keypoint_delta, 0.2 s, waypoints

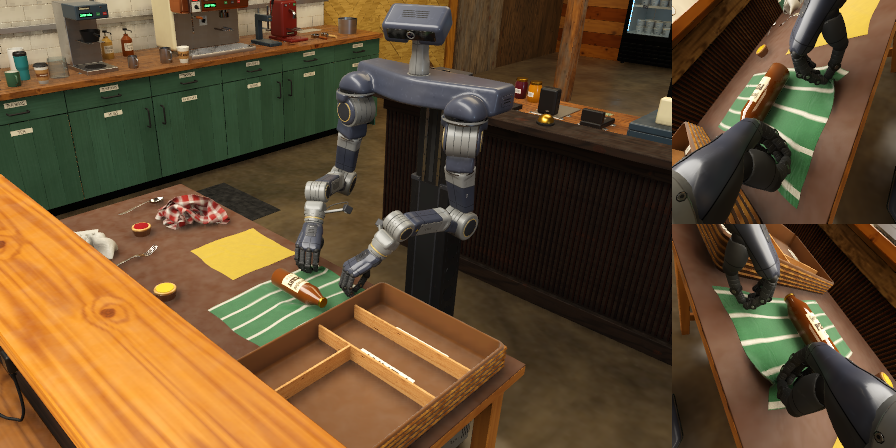R -61 952 1624, 0 100 0, -19 0 -98, 0, tips 17 47 117, 21 57 122, 4 64 123, -12 65 121, -27 67 109. L 61 951 1496, 0 100 0, 99 0 16, 0, tips 17 -48 118, 21 -60 123, 4 -61 123, -12 -62 122, -28 -64 109. Base. Camera 964, 0 44 90, 100 0 0

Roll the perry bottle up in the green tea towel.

R500500500t502517492i499488496m501491498r500496500l500496500 L500503500503499500503499500t503481489i499516494m500508497r500502500l500502500 B500500500
